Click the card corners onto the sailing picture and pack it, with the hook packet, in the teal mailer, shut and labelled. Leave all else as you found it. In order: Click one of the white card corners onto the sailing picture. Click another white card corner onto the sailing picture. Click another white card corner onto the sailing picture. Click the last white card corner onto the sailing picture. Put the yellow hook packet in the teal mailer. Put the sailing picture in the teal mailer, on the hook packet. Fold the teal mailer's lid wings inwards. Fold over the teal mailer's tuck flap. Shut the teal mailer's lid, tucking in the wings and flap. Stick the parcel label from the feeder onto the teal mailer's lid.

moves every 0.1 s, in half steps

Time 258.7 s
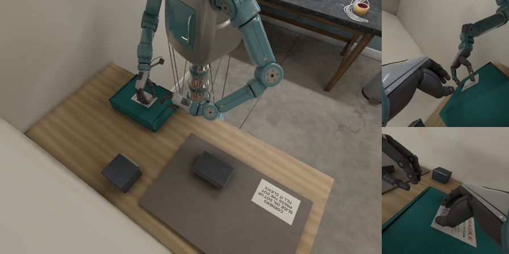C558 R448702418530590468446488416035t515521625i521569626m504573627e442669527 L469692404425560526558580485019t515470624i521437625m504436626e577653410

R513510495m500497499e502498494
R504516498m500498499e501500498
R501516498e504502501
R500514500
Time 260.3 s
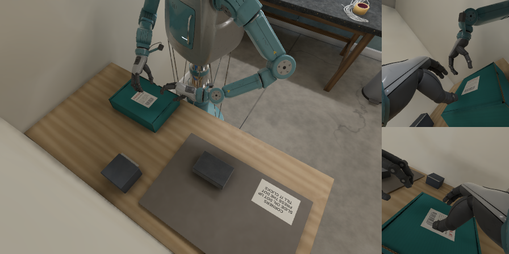C558 R442686429520592465445481419061t515509624i521584626m504585625e437669535 L474685412426567513566574495059t515490625i521416625m504416626e590647417

R447470592494510523500e476494592 L517472531500480490500
R445472591494510523500e475488594 L516474526500482493500
R452474581495508521500e482484584 L513480523499486494500
R463480565496506517500 L510482521499488494500
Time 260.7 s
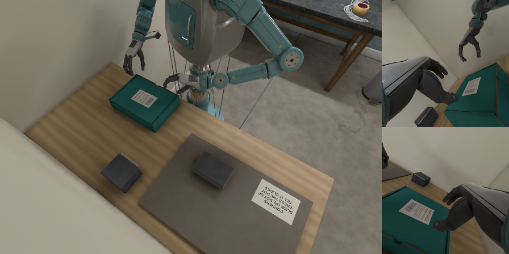C558 R431680447503592460444468424060t515509624i521584626m504585625e433667554 L478680417430571503571570503059t515490625i521416625m504416626e596643423

R476486539498504511500 L507488514499492497500
R489496517
hold
hold
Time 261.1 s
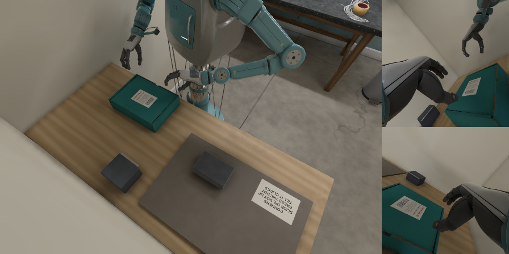C558 R428678452498591459444465425060t515509624i521584626m504585625e432665560 L479679419431572500572569506059t515490625i521416625m504416626e598642425

hold
hold
hold
hold
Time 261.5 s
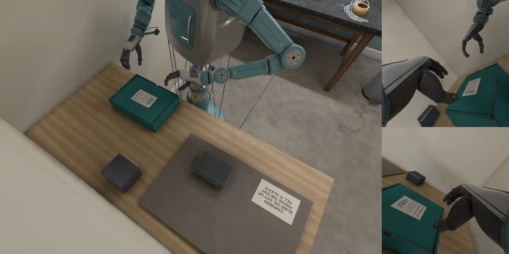C558 R428678452498591459444465425060t515509624i521584626m504585625e432665560 L478679419430572501572569506059t515490625i521416625m504416626e598642425

hold
hold
hold
hold
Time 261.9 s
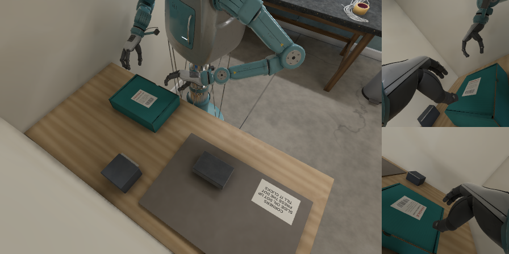C558 R428678452498591459444465425060t515509624i521584626m504585625e432665560 L478679419430572501572569506059t515490625i521416625m504416626e598642425

done
